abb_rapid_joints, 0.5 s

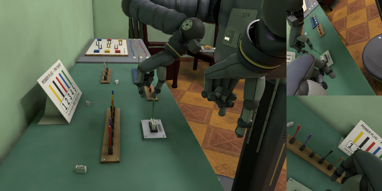R joints 92 10 -102 125 51 -103 123, 404 19 123, 7 -1 -100, 99 -14 7, 8, tips 15 31 124, 15 63 126, 6 44 74, -10 40 66, -21 39 59. L joints 20 95 -18 122 130 -76 -73, 331 315 192, 1 0 -100, 14 99 0, 35, tips 15 -12 125, 15 -81 126, 6 -43 74, -10 -40 66, -21 -39 60. Torso joints 641. Base. Camera 574 617 383, -23 -89 -39, -97 23 3
T_ROB_R: MoveAbsJ [92.1,9.7,-102.0,125.0,51.0,-102.8,123.2], vmax, fine, tool0;
T_ROB_R: g_MoveTo 7.8;
T_ROB_R: Set_thumb [15.0,30.7,124.3];
T_ROB_R: Set_index [15.2,63.1,125.7];
T_ROB_R: Set_middle [6.5,43.9,73.9];
T_ROB_R: Set_ring [-9.8,40.3,65.6];
T_ROB_R: Set_little [-21.5,38.9,59.5];
T_ROB_L: MoveAbsJ [20.2,95.4,-18.3,121.8,130.2,-75.7,-72.8], vmax, fine, tool0;
T_ROB_L: g_MoveTo 35.4;
T_ROB_L: Set_thumb [15.0,-11.9,124.8];
T_ROB_L: Set_index [15.1,-81.4,125.7];
T_ROB_L: Set_middle [6.0,-43.3,73.8];
T_ROB_L: Set_ring [-9.8,-39.9,65.6];
T_ROB_L: Set_little [-21.0,-39.2,59.6];
Set_torso [641.1];
Set_base [0.0,0.0,0.0];

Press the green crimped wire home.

T_ROB_R: MoveAbsJ [90.4,9.5,-103.8,125.0,48.8,-102.4,124.2], vmax, fine, tool0;
T_ROB_R: g_MoveTo 8.0;
T_ROB_R: Set_thumb [15.1,30.6,124.3];
T_ROB_R: Set_index [15.7,62.6,125.7];
T_ROB_R: Set_middle [6.5,43.9,74.1];
T_ROB_R: Set_ring [-9.9,40.2,65.5];
T_ROB_R: Set_little [-21.4,39.0,59.2];
T_ROB_L: MoveAbsJ [20.0,94.4,-17.6,121.4,129.6,-76.5,-72.2], vmax, fine, tool0;
T_ROB_L: g_MoveTo 35.6;
T_ROB_L: Set_thumb [15.0,-12.0,124.8];
T_ROB_L: Set_index [15.1,-81.5,125.7];
T_ROB_L: Set_middle [6.0,-43.3,73.9];
T_ROB_L: Set_little [-21.6,-39.1,59.9];
Set_base [-0.1,0.0,0.0];
